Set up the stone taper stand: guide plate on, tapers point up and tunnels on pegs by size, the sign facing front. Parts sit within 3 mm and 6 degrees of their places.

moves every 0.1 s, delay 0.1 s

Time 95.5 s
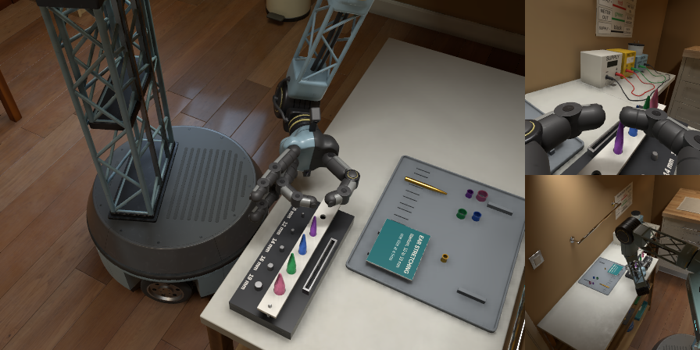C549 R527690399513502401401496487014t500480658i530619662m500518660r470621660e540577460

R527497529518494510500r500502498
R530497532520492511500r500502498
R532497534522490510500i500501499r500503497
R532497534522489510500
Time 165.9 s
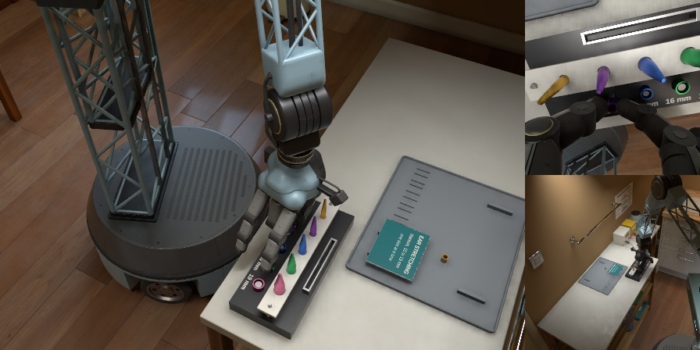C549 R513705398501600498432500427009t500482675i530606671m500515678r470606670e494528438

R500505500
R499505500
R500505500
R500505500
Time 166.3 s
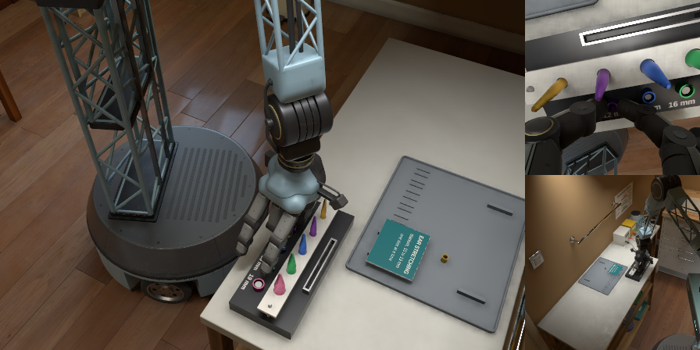C549 R513707398501600499432500427009t500482675i530606671m500515678r470606670e494530437

R500504501
R500504501
hold
R500501500
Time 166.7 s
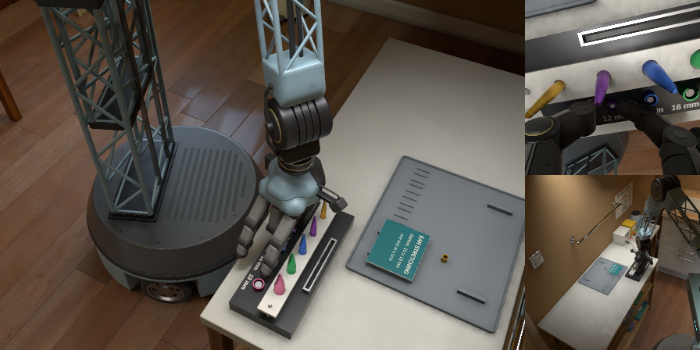C549 R513709398501600499432500427009t500482675i530606671m500515678r470606670e494532437

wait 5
R500500500
Rt500502500m500497499
Rt500501500m500499500
R499499500t500499500m500501500
hold
R500497500t500498500m500501500
R500493500m500501500
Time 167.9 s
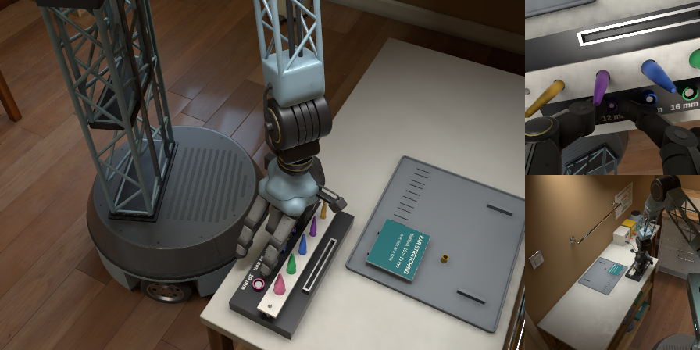C549 R513709398501600499432500427011t500481676i530606671m500516678r470606670e494532437

R500487500t500497500m500503500
R500483500t500497500i500505497m500504500r500505497
R501478500i500512492r500512492
R501471500t500498500i500514491r500513491
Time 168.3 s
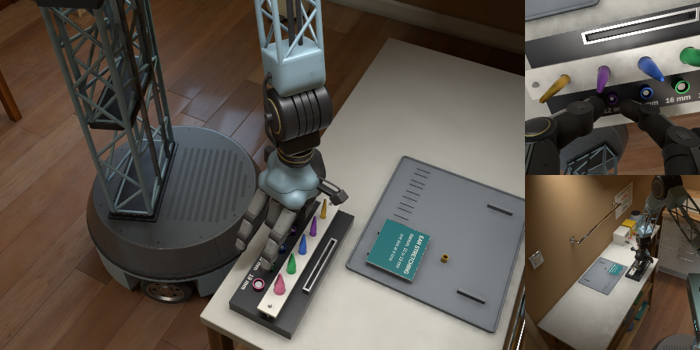C549 R513703398501600499432500427017t500479676i530608669m500519678r470608669e493528438

R504467500499500499500i500512491r500512491
R510468499497499497500i500508494m500501500r500508494
R520472498493499495500i500505496r500505496
R530478497490498493500r500503498
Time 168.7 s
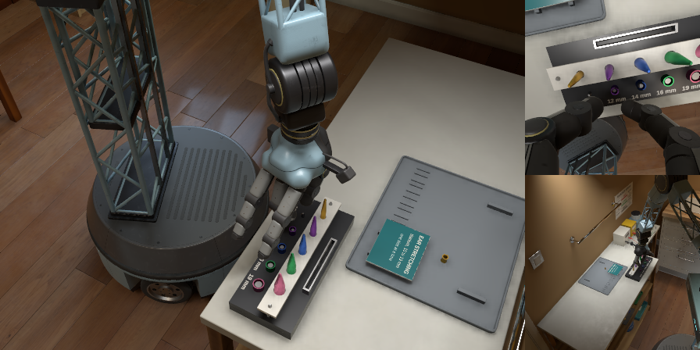C549 R516690398504600496433500426020t500477676i530622659m500520678r470623658e491518444

R541483496487497492500i500501499
R549485494485497490500
R557489493485497490500i500502498
R560497492489496493500
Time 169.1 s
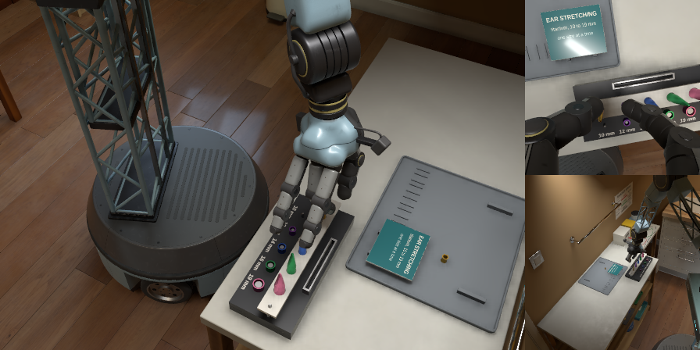C549 R534683395517596478435494424020t500477676i530623659m500521678r470624657e494512450

R561508491495496498500
R560519490502496503500
R557526490507496506500
R552530491510497508500e538549498
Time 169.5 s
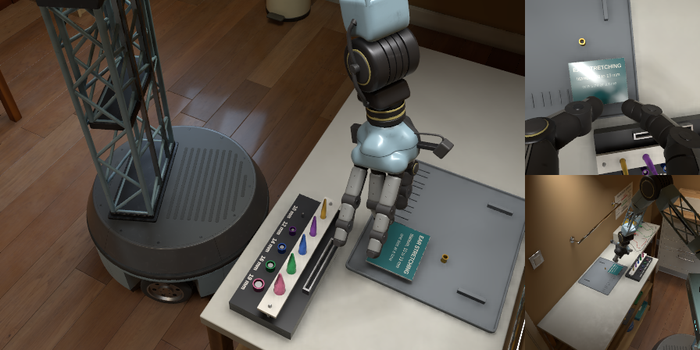C549 R559687391519595476440491421020t500477676i530623659m500521678r470624657e509519455

R547531491511497508500
R542530491510497508500
R536528491509498507500
R528525492507499506500
